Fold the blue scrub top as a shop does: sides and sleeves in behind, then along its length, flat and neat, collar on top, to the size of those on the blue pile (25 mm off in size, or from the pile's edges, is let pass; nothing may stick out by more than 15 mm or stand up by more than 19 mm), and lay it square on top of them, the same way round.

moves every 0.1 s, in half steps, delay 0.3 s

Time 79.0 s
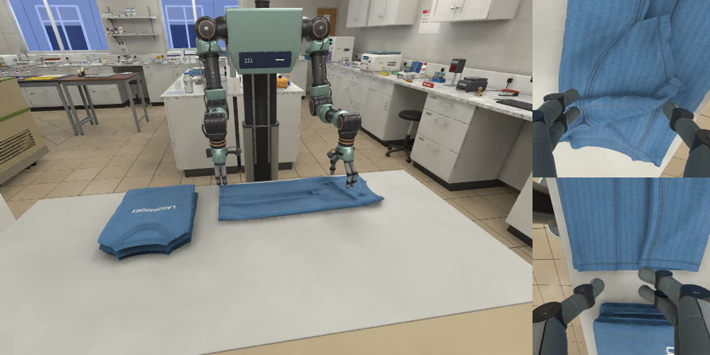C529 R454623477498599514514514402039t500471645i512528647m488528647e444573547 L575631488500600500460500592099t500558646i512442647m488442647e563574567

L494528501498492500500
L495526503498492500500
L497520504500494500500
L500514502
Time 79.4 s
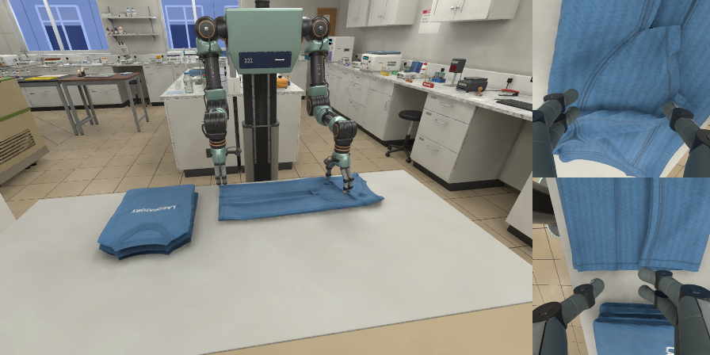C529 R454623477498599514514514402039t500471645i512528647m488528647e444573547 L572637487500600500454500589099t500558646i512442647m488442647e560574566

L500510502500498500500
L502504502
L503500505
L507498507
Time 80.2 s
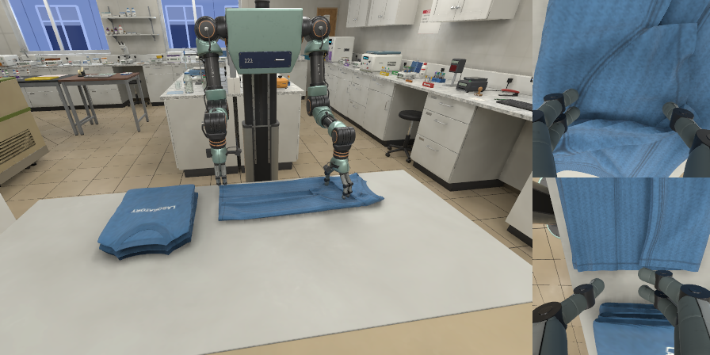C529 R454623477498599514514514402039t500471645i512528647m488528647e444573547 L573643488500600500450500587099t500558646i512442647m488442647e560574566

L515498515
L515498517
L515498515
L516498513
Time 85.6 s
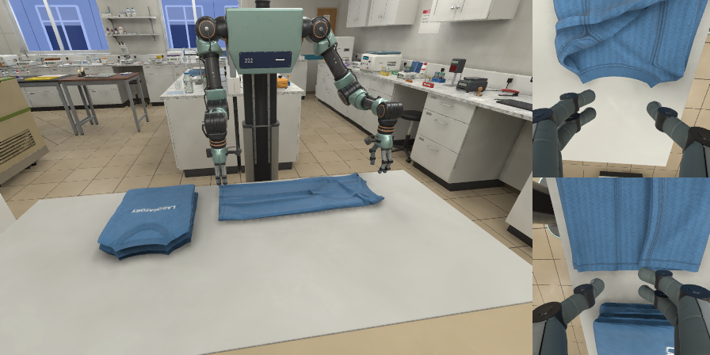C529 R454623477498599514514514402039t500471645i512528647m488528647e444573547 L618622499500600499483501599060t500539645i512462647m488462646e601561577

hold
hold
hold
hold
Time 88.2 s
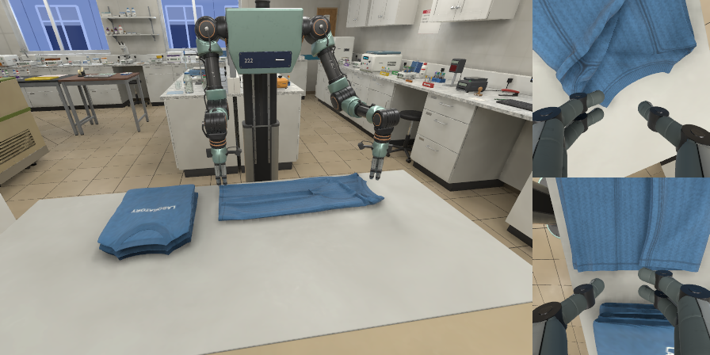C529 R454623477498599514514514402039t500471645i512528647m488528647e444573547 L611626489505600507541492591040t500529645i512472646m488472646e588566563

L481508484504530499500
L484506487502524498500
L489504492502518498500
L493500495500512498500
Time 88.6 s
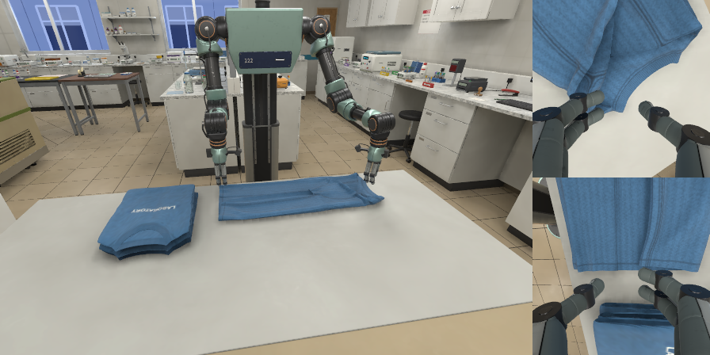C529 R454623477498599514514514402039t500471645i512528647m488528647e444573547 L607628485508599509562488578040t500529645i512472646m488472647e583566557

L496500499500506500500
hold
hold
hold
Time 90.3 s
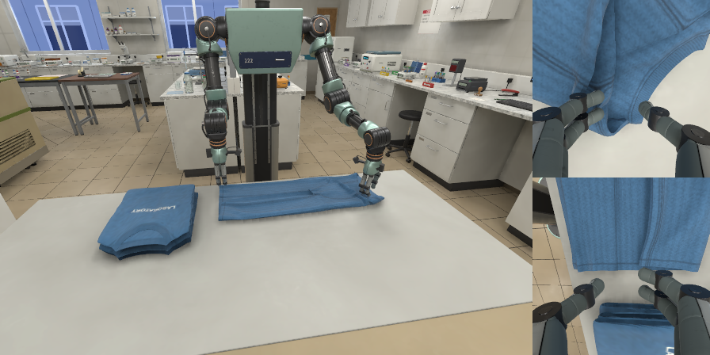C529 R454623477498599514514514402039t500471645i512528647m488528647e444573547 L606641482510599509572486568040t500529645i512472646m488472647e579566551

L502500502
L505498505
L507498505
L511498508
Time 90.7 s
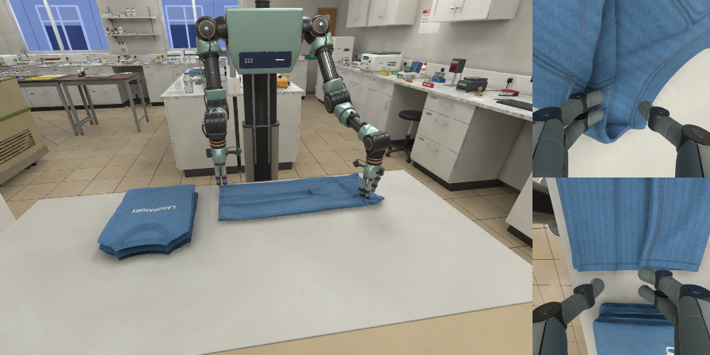C529 R454623477498599514514514402039t500471645i512528647m488528647e444573547 L606644481510599509572486568040t500529645i512472646m488472647e578565550

L513498509
L513498509
L511498508
L511498508
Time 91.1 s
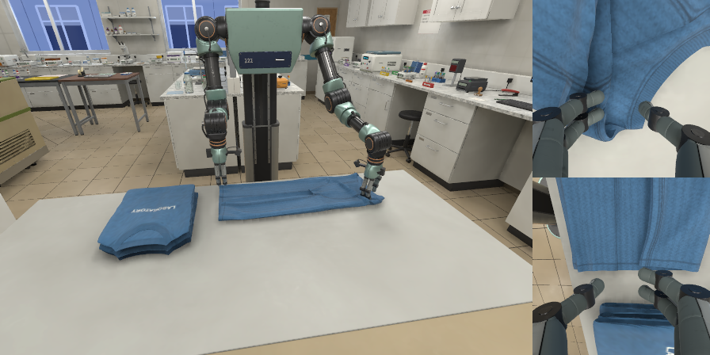C529 R454623477498599514514514402039t500471645i512528647m488528647e444573547 L608644482510599509572487568040t500529645i512472646m488472647e579565550

L511498508
L511498508
L513498509
L513498509
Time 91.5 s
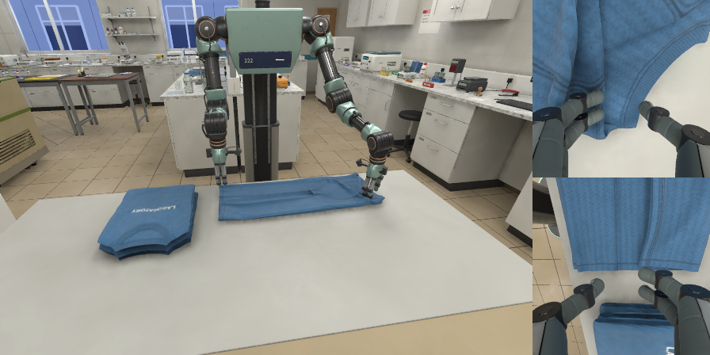C529 R454623477498599514514514402039t500471645i512528647m488528647e444573547 L610645484510599509572487568040t500529645i512472646m488472647e581565551

L511498508
L509498508
L509498508
hold
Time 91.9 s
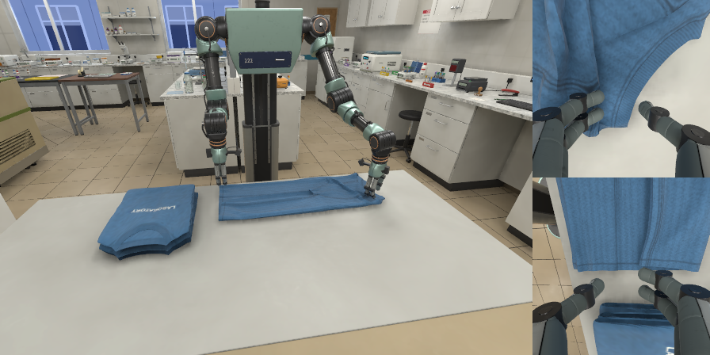C529 R454623477498599514514514402039t500471645i512528647m488528647e444573547 L613645485510599509572487568040t500529645i512472646m488472647e583565552

L503498505
hold
hold
hold
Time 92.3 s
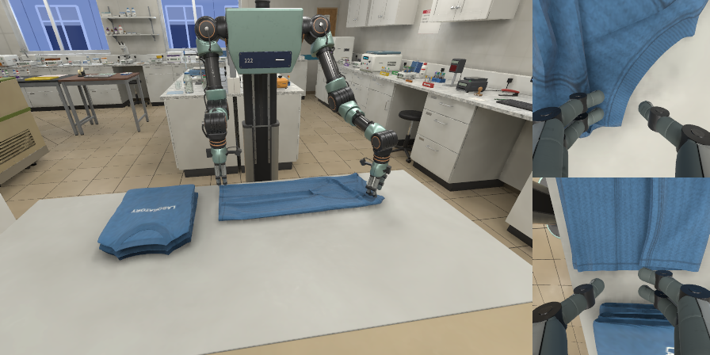C529 R454623477498599514514514402039t500471645i512528647m488528647e444573547 L615645486510599509572487568040t500529645i512472646m488472647e584564553

L495492503
L491484506
L484476509
L478470510
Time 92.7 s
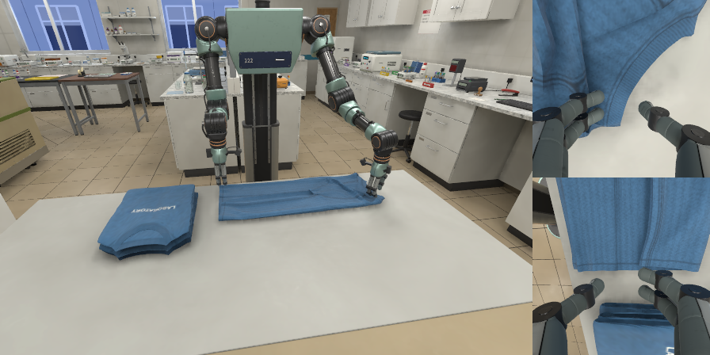C529 R454623477498599514514514402039t500471645i512528647m488528647e444573547 L615645486510599509572487568040t500529645i512472646m488472647e584564553

L473468511
L471468513
L469472514
L471476513
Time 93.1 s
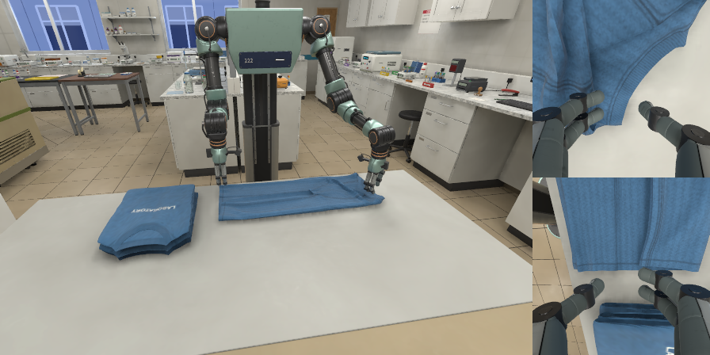C529 R454623477498599514514514402039t500471645i512528647m488528647e444573547 L612640487510599509572487568040t500529645i512472646m488472647e583566557

L471484515
L473488513
L475498513
L477502512
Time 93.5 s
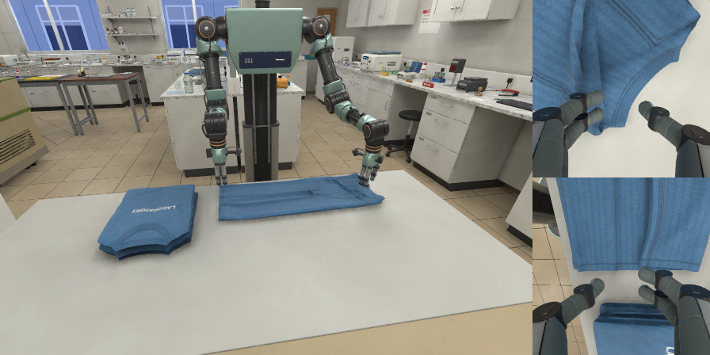C529 R454623477498599514514514402039t500471645i512528647m488528647e444573547 L606635490510599509572487568040t500529645i512472646m488472647e581568561

L479512514
L481516513
L481524513
L484528511
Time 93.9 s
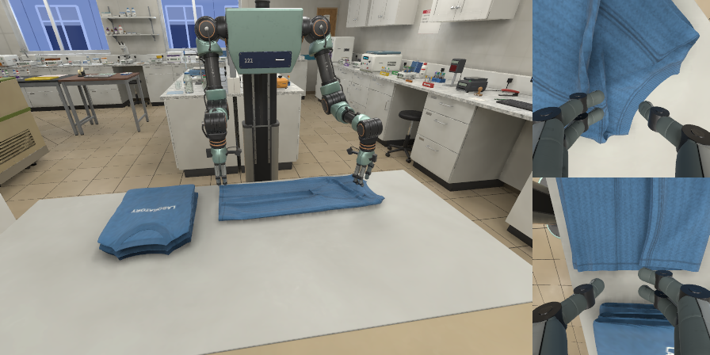C529 R454623477498599514514514402039t500471645i512528647m488528647e444573547 L601635492510599509572486568040t500529645i512472646m488472647e579570564

L487530512
L490526508
L493522507
L495514505
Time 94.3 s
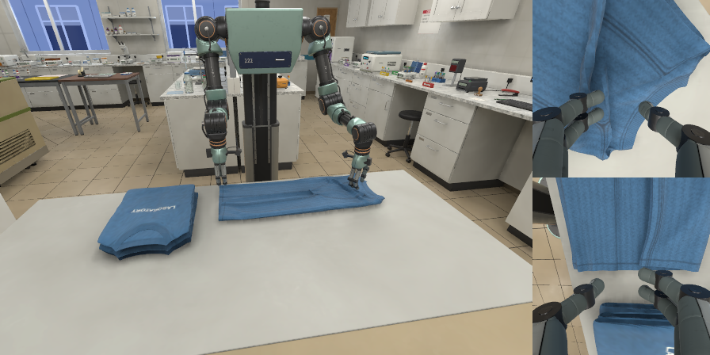C529 R454623477498599514514514402039t500471645i512528647m488528647e444573547 L598640494510599509572486568040t500529645i512472646m488472647e576571566

L499508504
L503502505
L507498505
L509498506
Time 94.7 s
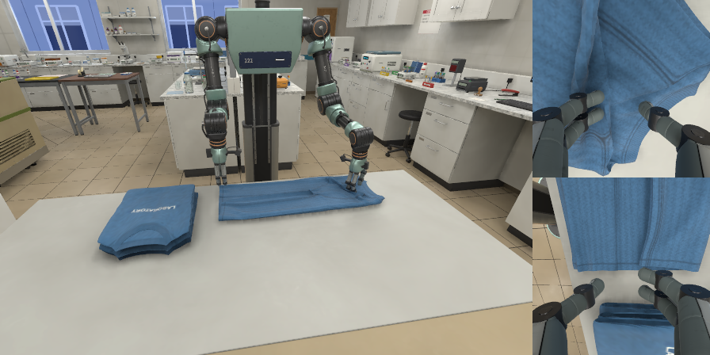C529 R454623477498599514514514402039t500471645i512528647m488528647e444573547 L596645495510599509572487568040t500529645i512472646m488472647e574572567

L511498506
L513498509
L515498509
L515500509
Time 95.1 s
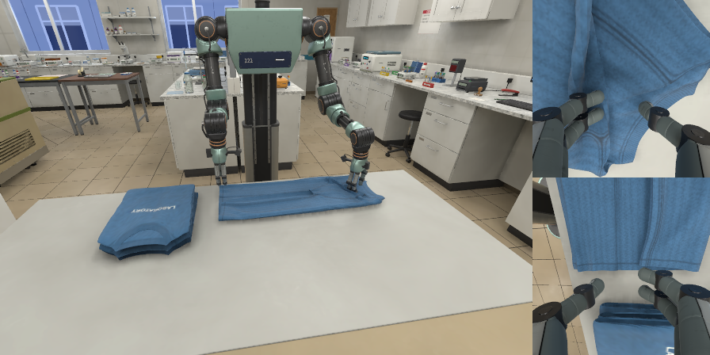C529 R454623477498599514514514402039t500471645i512528647m488528647e444573547 L598645496510599509572487568040t500529645i512472646m488472647e575572567

L515500509
L513498509
L513498509
L513498509
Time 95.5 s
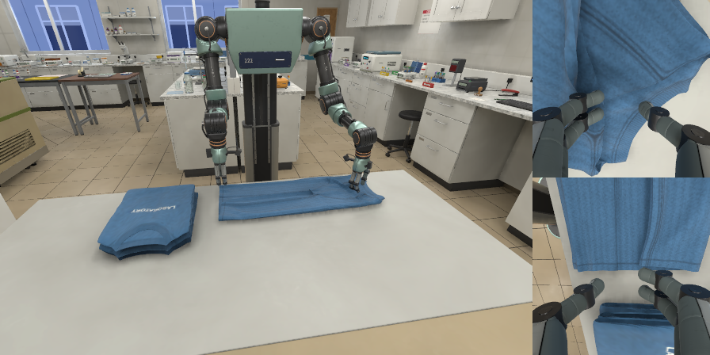C529 R454623477498599514514514402039t500471645i512528647m488528647e444573547 L601645497510599509572487568040t500529645i512472646m488472647e577571568

L513498509
L513498507
L511498506
L511498506
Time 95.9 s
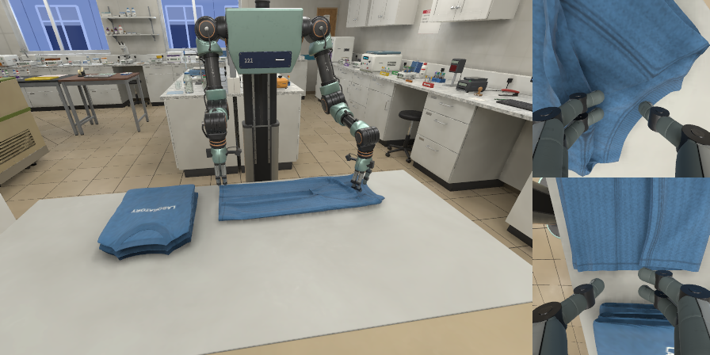C529 R454623477498599514514514402039t500471645i512528647m488528647e444573547 L604645499510599509572486568040t500529645i512472646m488472647e579571569

L507498505
L505498505
L501492504500498500500
L502486502498496500500
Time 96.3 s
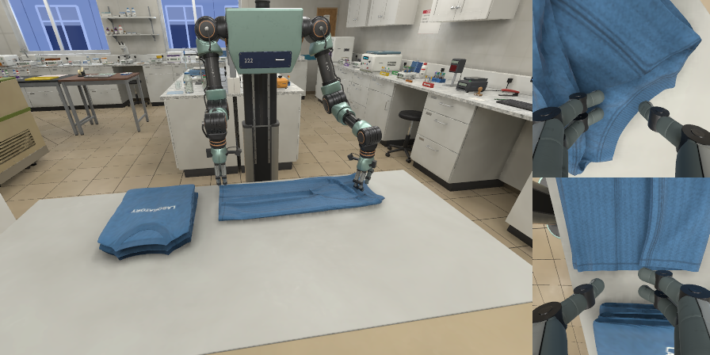C529 R454623477498599514514514402039t500471645i512528647m488528647e444573547 L606645500510599509572487568040t500529645i512472646m488472647e581570570

L504478501498492502500
L505472503498488502500
L508466502495486503500
L510464500495484503500
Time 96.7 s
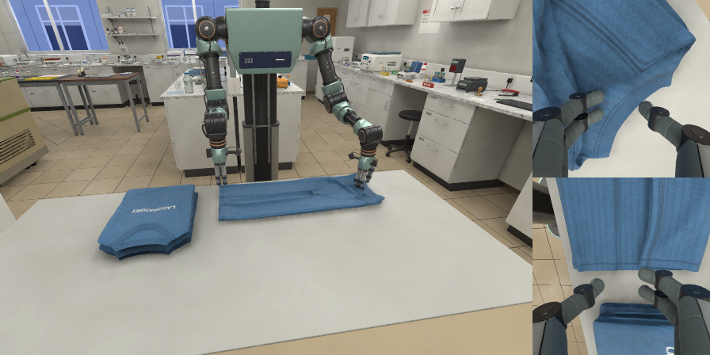C529 R454623477498599514514514402039t500471645i512528647m488528647e444573547 L607644500510599509571487569040t500529645i512472646m488472647e582570571

L513462498495482503500
L515462497495482503500
L517462495495484503500
L520462494495484503500
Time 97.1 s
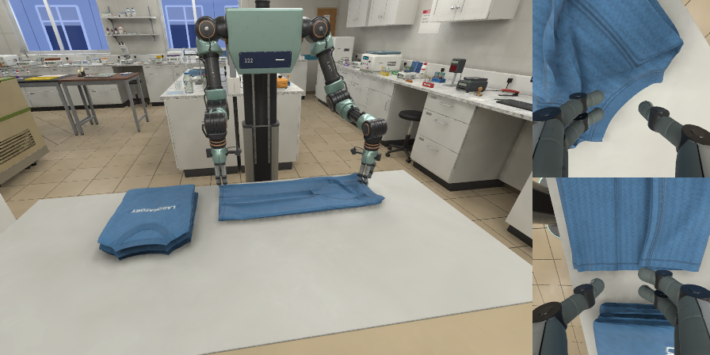C529 R454623477498599514514514402039t500471645i512528647m488528647e444573547 L609637500507600507564490577040t500529645i512472646m488472647e586569573

L520464492495482503500
L522468492495482503500
L524468491495482503500
L524468491495484503500
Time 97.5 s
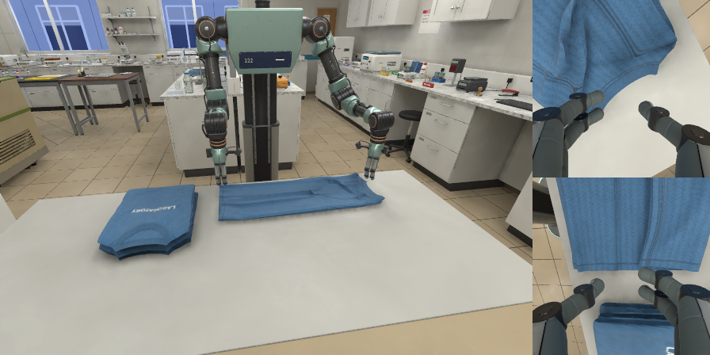C529 R454623477498599514514514402039t500471645i512528647m488528647e444573547 L612630499504600504554494584040t500529645i512472646m488472647e592566574

L522472490497486504500
L522476490497486504500
L516482493498490502500
L511486496498494502500
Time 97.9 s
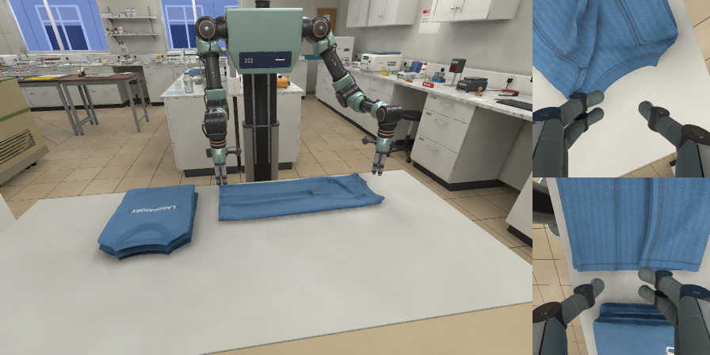C529 R454623477498599514514514402039t500471645i512528647m488528647e444573547 L618624496502600501544498590040t500529645i512472646m488472647e597563573

hold
hold
hold
B500501498
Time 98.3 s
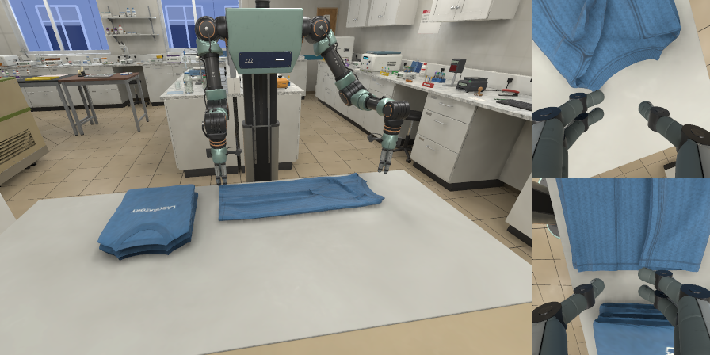C529 R454623477498599514514514402039t500471645i512528647m488528647e444573547 L621621495500600500538500593040t500529645i512472646m488472647e601561572

B500505492
B500510482
B501517471
B501522462
B501527453
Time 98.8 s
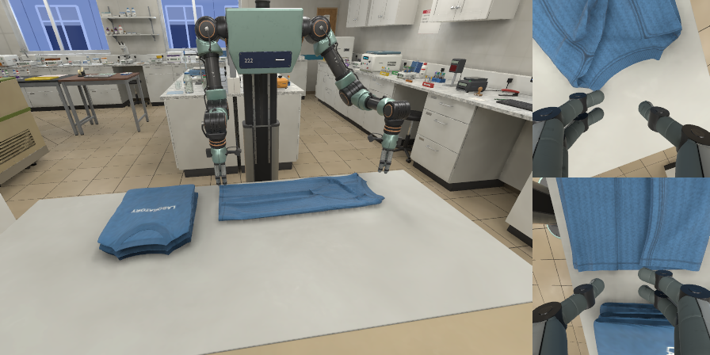C529 R454623477498599514513514402039t500471645i512528647m488528647e444573548 L620621494500600500538500592040t500529645i512472646m488472647e601561571

B502531445
B503536438
B503540431
B503543424
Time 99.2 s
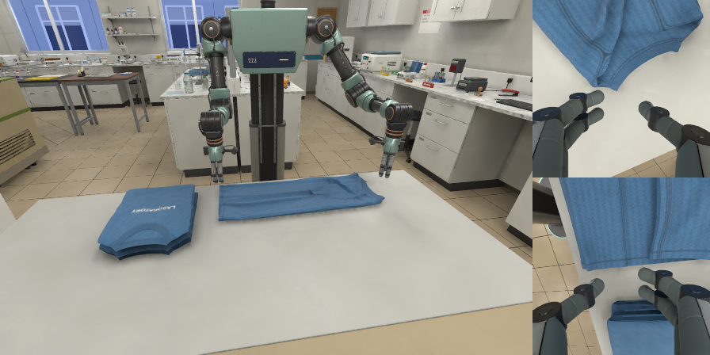C529 R451623482500599514503514401039t500471645i512528647m488528647e448573554 L618621482500600500548500588040t500529645i512472646m488472647e607561561

B504545420
B504547416
B504548415
L498498500 B504550412
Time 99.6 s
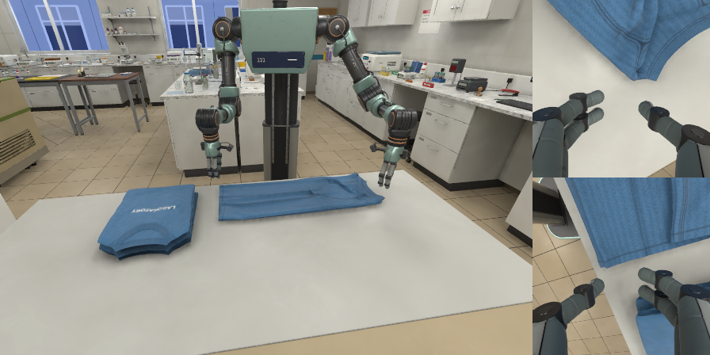C529 R446623493502599514484514402039t500471645i512528647m488528647e457573563 L611621461500600500564500577040t500529645i512472646m488472647e615561540

B505550413
B505548415
B504547416
B503544422
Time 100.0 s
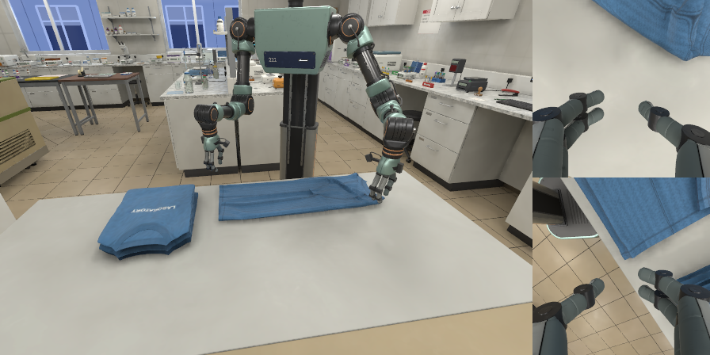C529 R444623508505599513461514409039t500471645i512528647m488528647e472573573 L596621437500600500580500560040t500529645i512472646m488472647e619561513

B503542427
B503539431
B503535437
B502530447
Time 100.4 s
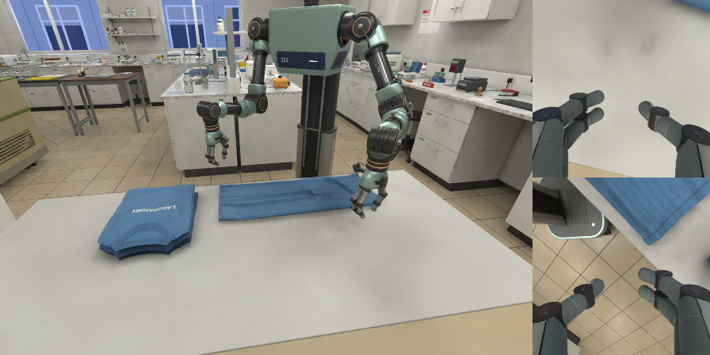C529 R445623522508599511441514421039t500471645i512528647m488528647e487573579 L576621417500600501592500539040t500529645i512472646m488472647e616561486

B501526455
B501521463
B501515473
B500510483
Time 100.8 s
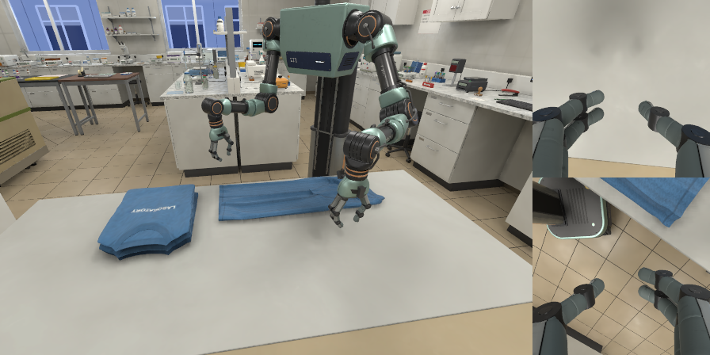C529 R448623532510599509427514433039t500471645i512528647m488528647e500573581 L558621406500600500598500522040t500529645i512472646m488472647e610561467

hold
hold
hold
hold
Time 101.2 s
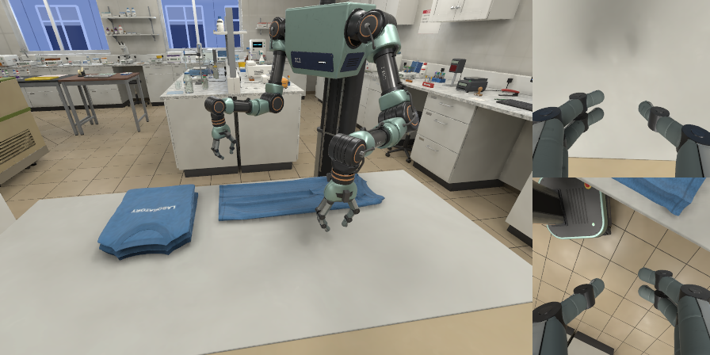C529 R450623537511599509422514439039t500471645i512528647m488528647e506573582 L549621402500600500599500514040t500529645i512472646m488472647e606561458

hold
hold
hold
B499509494
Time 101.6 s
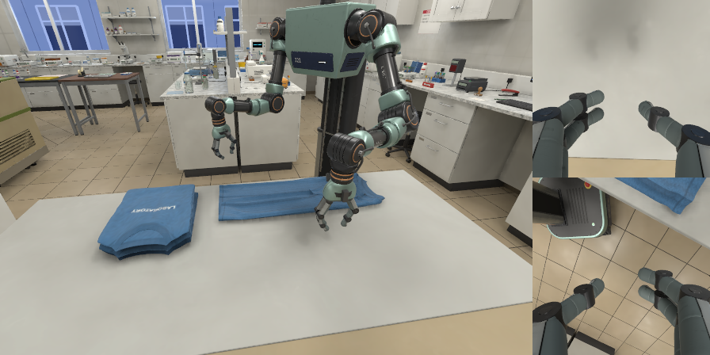C529 R450623538511599508422514439039t500471645i512528647m488528647e506573582 L549621402500600500599500513040t500529645i512472646m488472647e606561458

B496523486
B495534480
B495533481
B497521488
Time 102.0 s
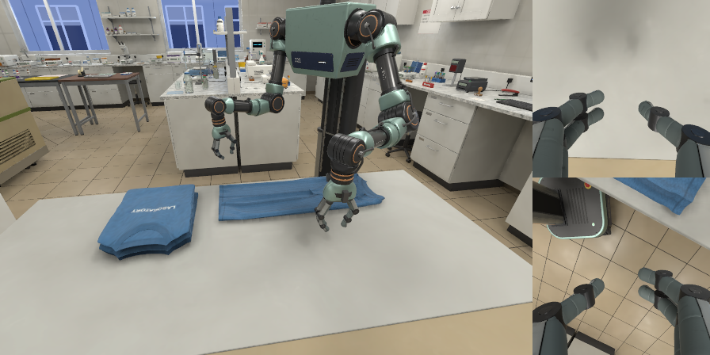C529 R450623537511599509422514439039t500471645i512528647m488528647e507573581 L549621402500600500599500513040t500529645i512472646m488472647e606561457

hold
hold
hold
hold
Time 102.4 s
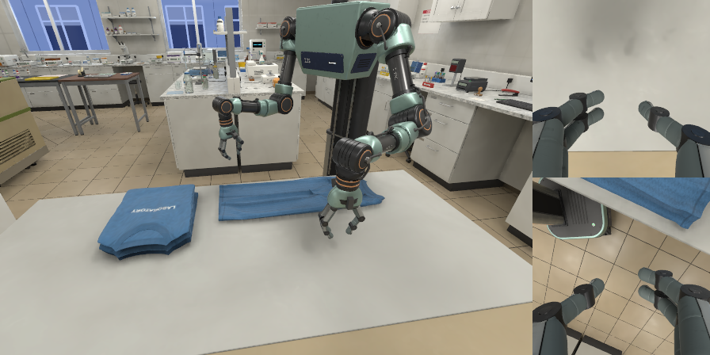C529 R460622534511599508419514443039t500471645i512528647m488528647e517573576 L551621393499600501600501508040t500529645i512472646m488472647e610561447

hold
hold
hold
hold
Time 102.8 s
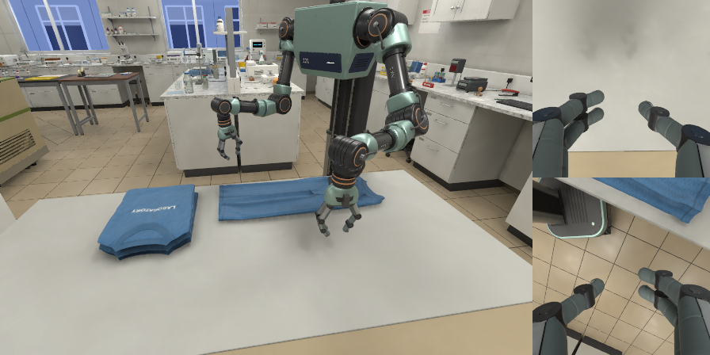C529 R457623536512599508419514443039t500471645i512528647m488528647e516573577 L548620396500600500600500508040t500529645i512472646m488472647e609561447

hold
hold
R499498502t500501500i500498500m500499500 L493494505
R500494497499502502500t500504499i500496499m500496499 L488494506t500496499i500503499m500504499
